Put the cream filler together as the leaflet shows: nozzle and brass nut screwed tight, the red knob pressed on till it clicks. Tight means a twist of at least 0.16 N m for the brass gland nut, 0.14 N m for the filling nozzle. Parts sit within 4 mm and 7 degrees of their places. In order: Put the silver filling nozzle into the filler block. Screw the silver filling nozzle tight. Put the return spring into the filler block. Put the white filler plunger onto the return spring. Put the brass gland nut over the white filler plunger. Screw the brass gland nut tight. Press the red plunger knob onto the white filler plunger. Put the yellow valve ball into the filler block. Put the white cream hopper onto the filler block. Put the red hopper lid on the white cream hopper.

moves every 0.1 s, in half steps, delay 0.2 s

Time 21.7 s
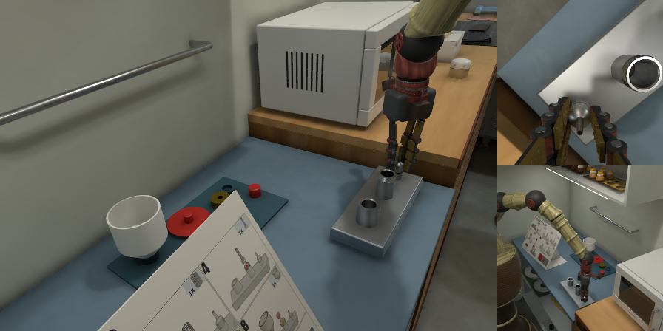C532 R581612418500600499403500476025e582469344

R502496496502496501500
R502496496500462500500
R502496496500420500500
R501498498500396500500
R501498498500390500500
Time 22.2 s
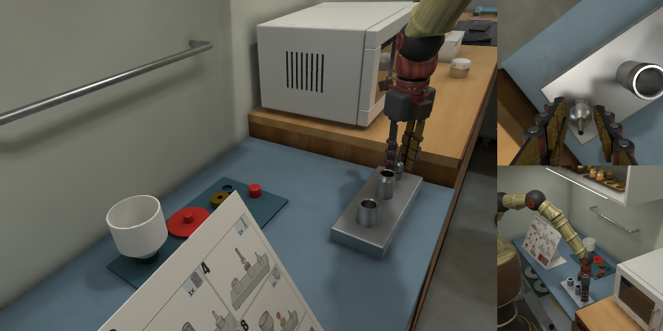C532 R581612418500600499410500457034e582468344

R502496496500388500500
R502496496500388500500
R502496496498390499500
R499496497498390499500
R501496498500388500500
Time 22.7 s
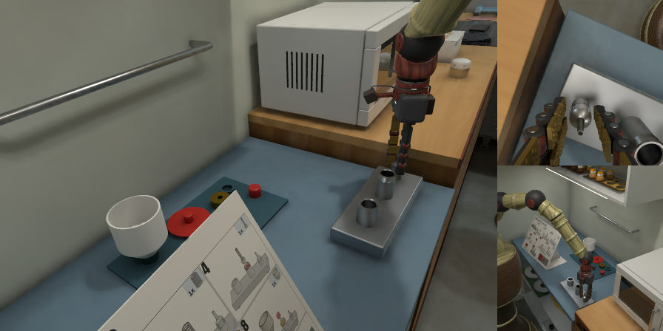C532 R581612418501600500490500400034e582468343

R501496498499388502500
R502496496500390500500
R501496498500390500500
R501496498500388500500
R501496498500388500500
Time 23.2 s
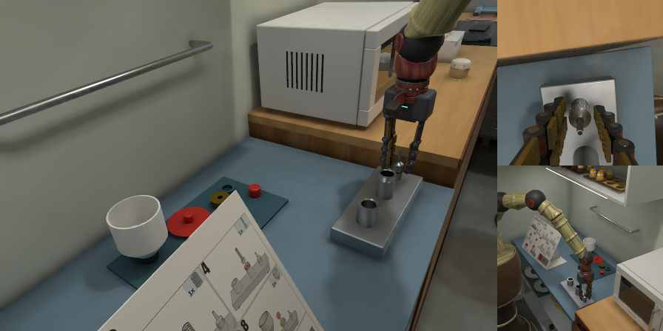C532 R581612418501600500581500442034e582468343

R502498496500390500500
R502496496500390500500
R501496498500388500500
R501496498500388500500
R501498498500390500500
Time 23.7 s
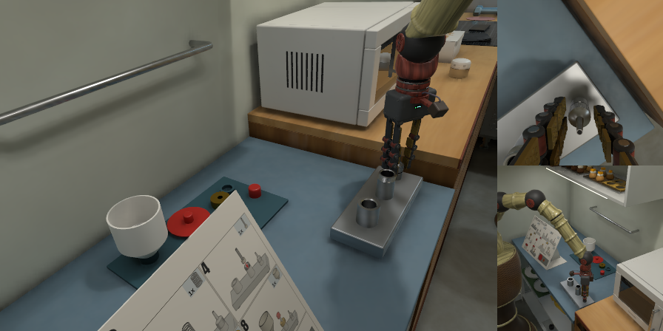C532 R581612418500600501591500541034e582468343

R501496498500390500500
R499496497500390500500
R499496497500388500500
R502496496500388500500
R502496496500390500500
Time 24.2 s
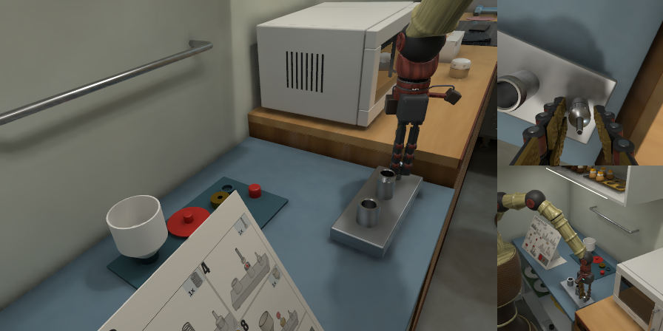C532 R581612418499600500511500599034e582468343

R501496498500390500500
R501496498500388500500
R501496498500388500500
R501496498500392500500
R501496498500428500500
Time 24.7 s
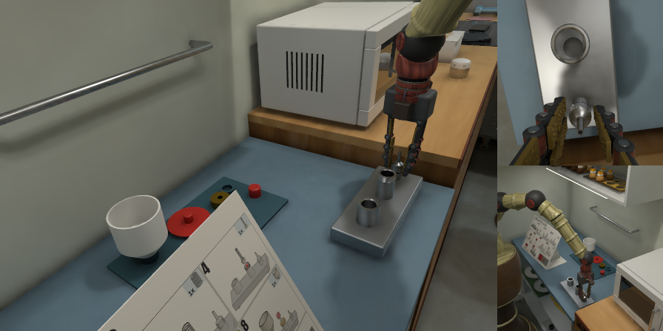C532 R581612418500600499419500559034e582469344

R501496498502470501500
hold
hold
R502496496500502500484
hold
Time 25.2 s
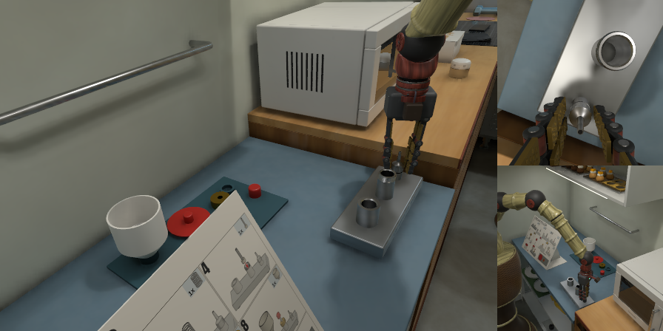C532 R581612418500600500402500519034e582469343

hold
hold
hold
hold
R502496496
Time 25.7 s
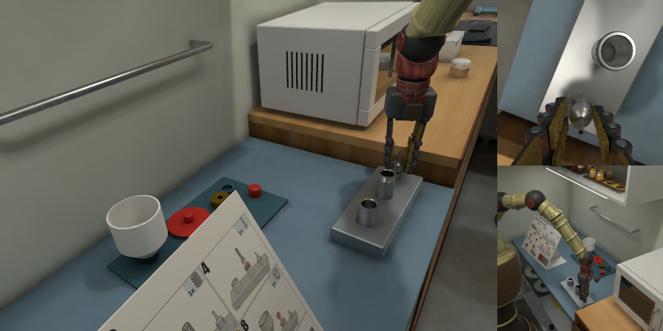C532 R581612418500600500402500520028e582469343

hold
R502496496500502500500
R502496496500538500500
R502496496500582500500
R502496496500604500500
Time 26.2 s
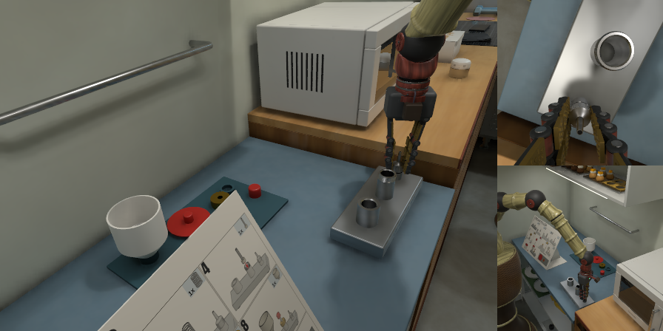C532 R581612418499600500403500524024e582468343

R502496496500610500500
R502496496500612500500
R502496496500612500500
R502496496500610500500
R501496498500610500500
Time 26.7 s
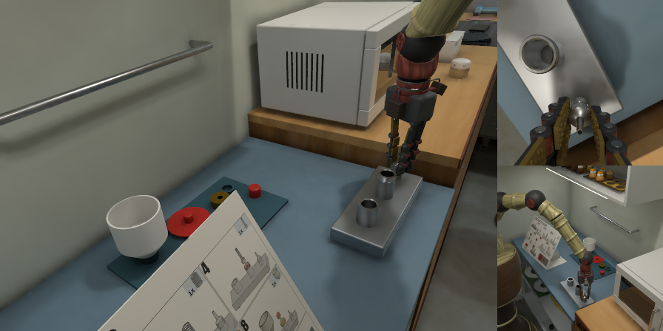C532 R581612418500600500466500594024e582468343

R501496498500612500500
R501496498502612501500
R501496498502610501500
R501496498500610500500
R501496498501612498500
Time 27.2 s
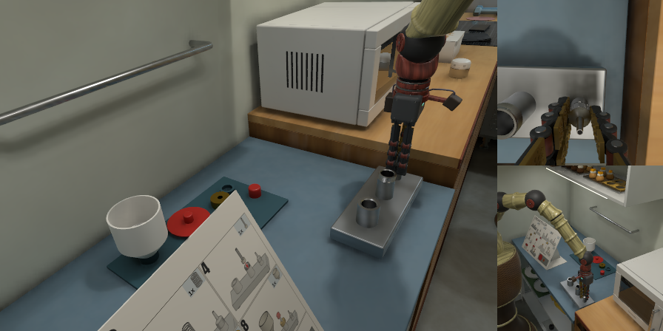C532 R581612418500600500564500577024e582468343

R501496498501612498500
R501496498502612501500
R501496498502610501500
R501496498501610498500
R503496499501612498500
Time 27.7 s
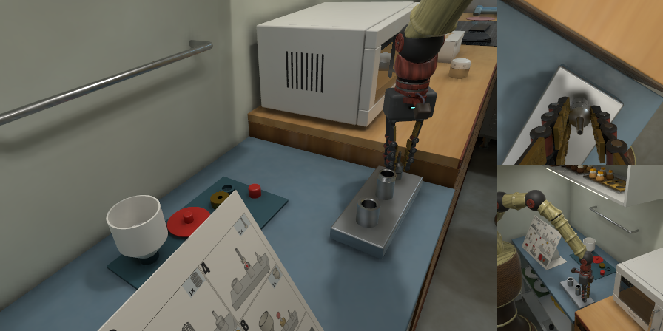C532 R581612418500600500599500483024e582469343

R503496499502612501500
R503496499503612499500
R503496499501610498500
R503496499500610500500
R503496499500612500500
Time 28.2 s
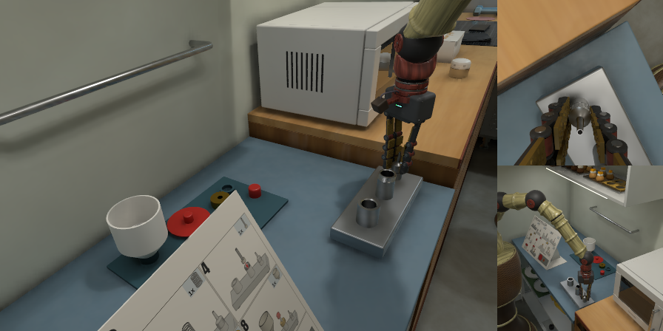C532 R581612418501600500535499406024e582469343

R503496499501612498500
R504496497501610498500
R504496497501610498500
R504496497501612498500
R504496497501610498500
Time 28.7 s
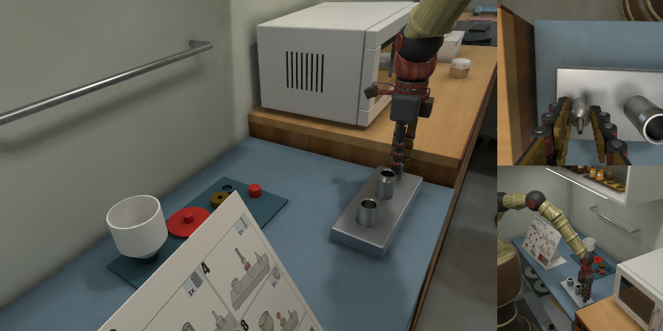C532 R581612418500600499437499422024e582469344

R502496496501574498500
R502496496501530498500
hold
hold
R502496496500498500510
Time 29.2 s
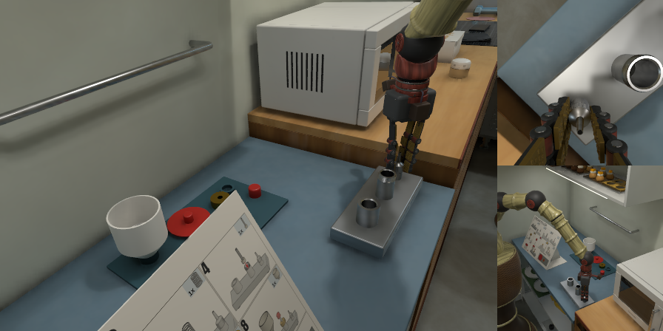C532 R581612418499600499403499477024e582469343

hold
hold
hold
hold
hold
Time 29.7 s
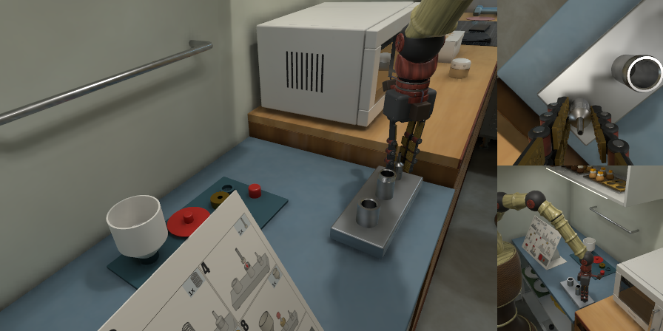C532 R581612418499600499403499477029e582469343

R501496498500496500500
R501496498500464500500
R501496498500420500500
R501496498500396500500
R501496498500392500500
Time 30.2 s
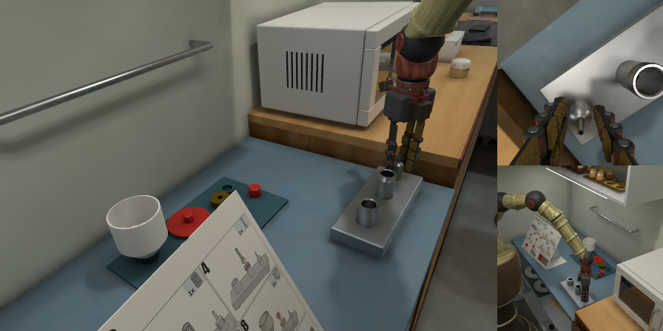C532 R581612418500600499409499458034e582469344

R502496496500392500500
R502496496500392500500
R501496498500392500500
R501496498500392500500
R501498498500392500500
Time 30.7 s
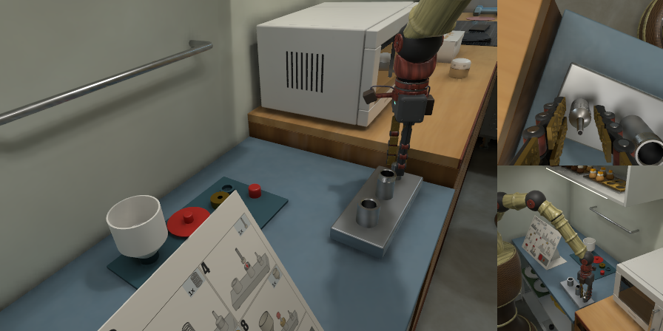C532 R581612418501600499488499401034e582469343

R502498496500392500500
R502496496500390500500
R501494498500394500500
R501496498500428500500
R501496498500472500500
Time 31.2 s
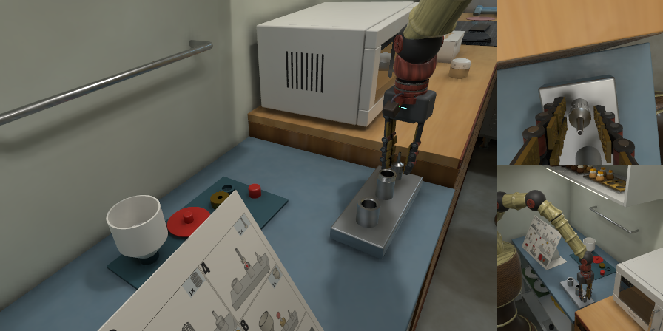C532 R581612418501600500578500438034e582469343

hold
R501496498500500500500
hold
R502496496500500500480
hold
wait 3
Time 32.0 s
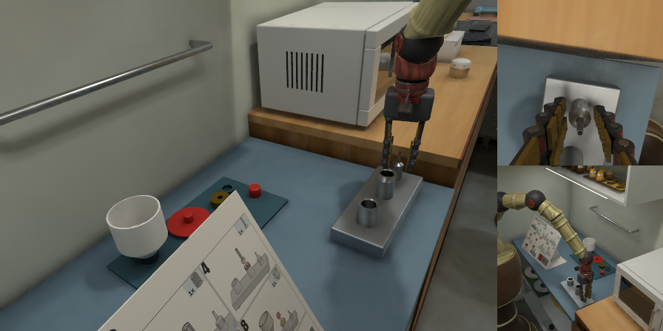C532 R581612418501600500590499457034e582469343

hold
hold
hold
hold
hold
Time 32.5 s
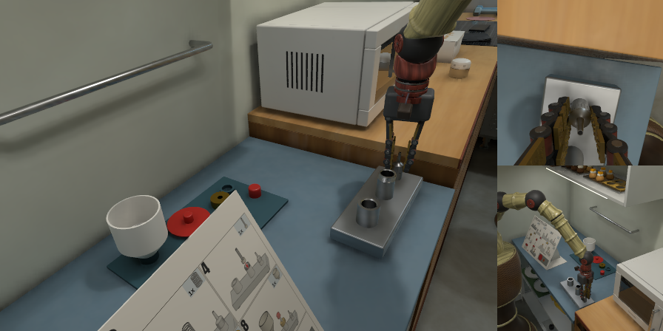C532 R581612418501600500590499456024e582469343

R501496498500504500500
R501496498500536500500
R501496498500578500500
R501496498500602500500
R501496498502608501500
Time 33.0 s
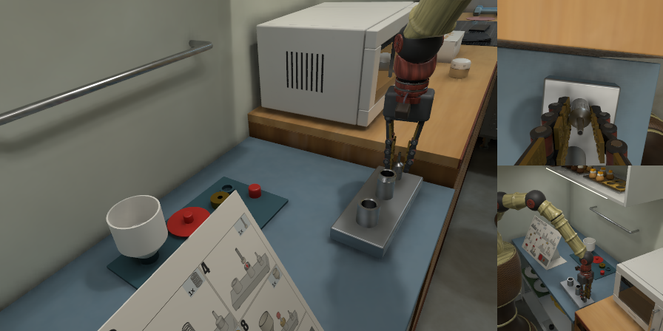C532 R581612418501600500585499447024e582469343

R501496498502608501500
R501496498500608500500
R501496498500608500500
R501498498502608501500
R501498498502608501500
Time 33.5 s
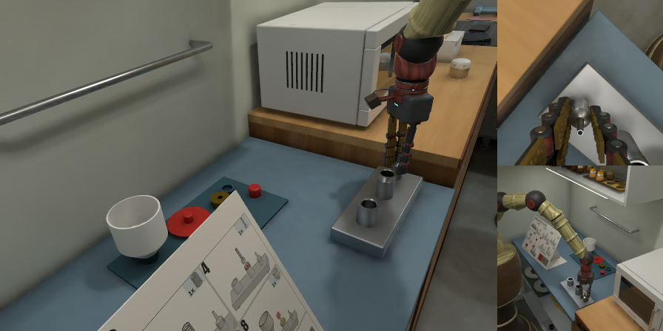C532 R581612418501600499502499400024e582469344

R501496498501606498500
R501496498501572498500
R501498498503532499500
R501496498502508501500
hold
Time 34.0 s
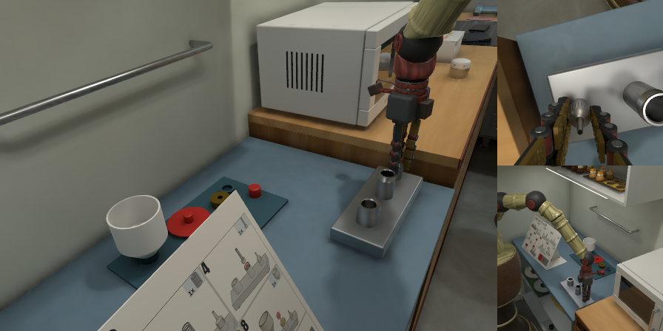C532 R581612418500600499423499436024e582470344

hold
R502496496500526500500
R502496496500548500500
R502496496500538500500
hold
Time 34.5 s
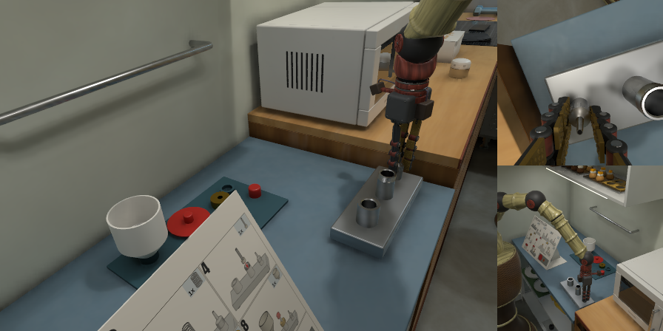C532 R581612418500600499417500444024e582469343

Re498504512
hold
hold
R502498496500502500520
hold
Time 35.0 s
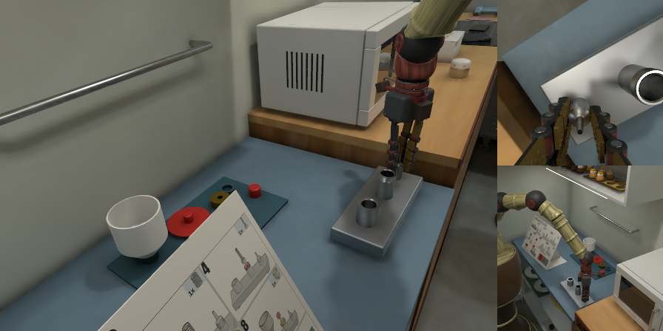C532 R581612418499600499409499458024e582469344

hold
hold
hold
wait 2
R501494498
R501490498
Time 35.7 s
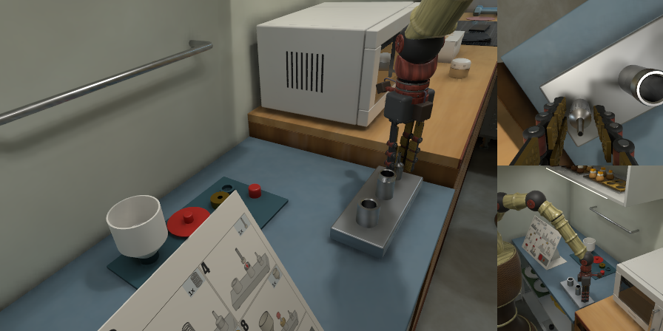C532 R581613418500600499409499458038e582469344

R501468498
R499442497500498500500
R496424495500496500500
R485422490500492500500
R458438476500482500500
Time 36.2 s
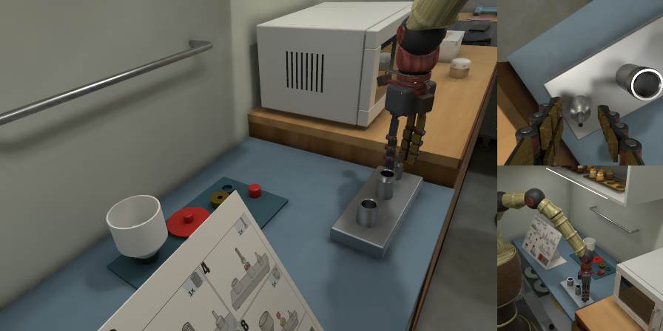C532 R581607418500600499409499458044e582465342

R431458460500474500500
R408478448498466499500
R394490443498458499500
R389502441499450502500
R390506439499446502500
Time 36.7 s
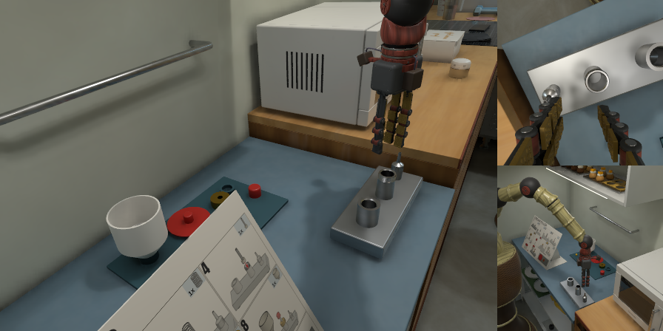C532 R567593411500600500419500441044e575454333

R392506440499444502500
R391504441499442502500
R390506439499440502500
R392506435499438502500
R393506433499438502500
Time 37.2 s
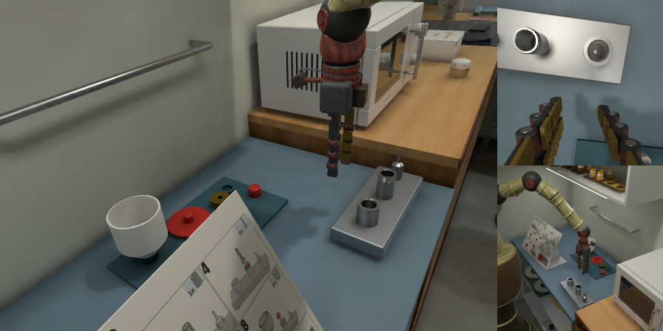C532 R536595396501600500458500409044e559451325

R395506433499440502500
R394508434499442502500
R392510438499444502500
R389516445499446502500
R387522453499450502500
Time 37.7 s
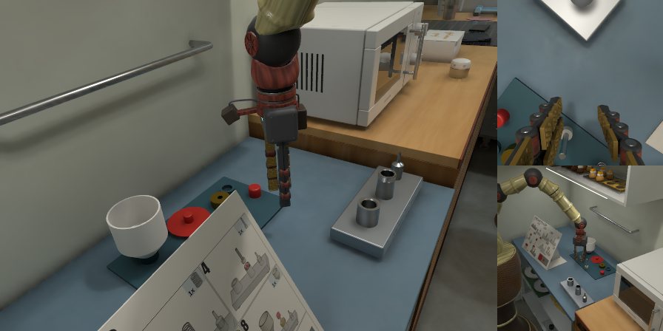C532 R506598379501600500514500401044e543452317

R389526463499456502500
R393528472499462502500
R412530479498472504500
R435530487498482504500
R464530495501490503500
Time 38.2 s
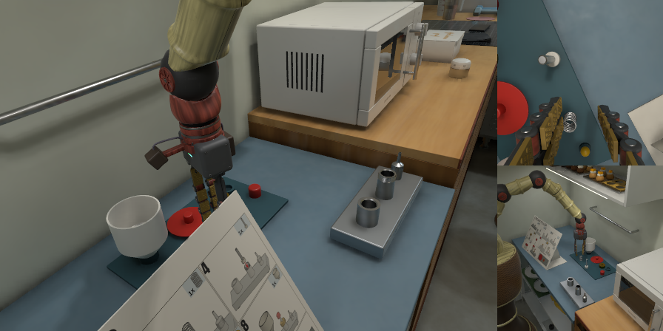C532 R476604368502600500555499417044e525460314

R487528500
R498518499501498503500
hold
hold
hold
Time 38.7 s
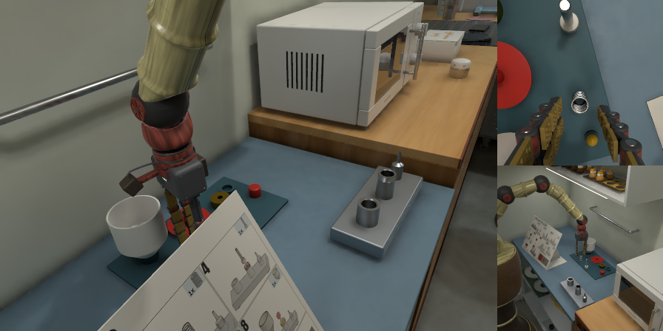C532 R466613366501600500563499423044e519468315

R504512500500502500500
R508526502500504500500
R506530501
R503520499
R502508496502500501500
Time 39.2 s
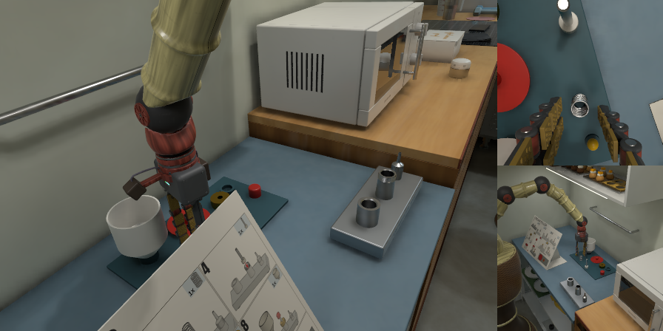C532 R467616367501600499562499422044e518470316

hold
hold
hold
R501498498500500500475
hold
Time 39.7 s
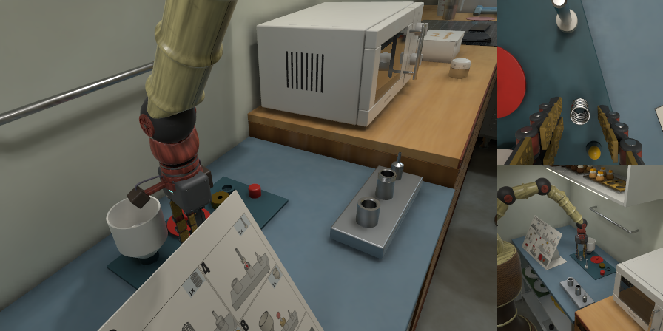C532 R467619367500600500562500422044e518472316

hold
hold
hold
hold
hold
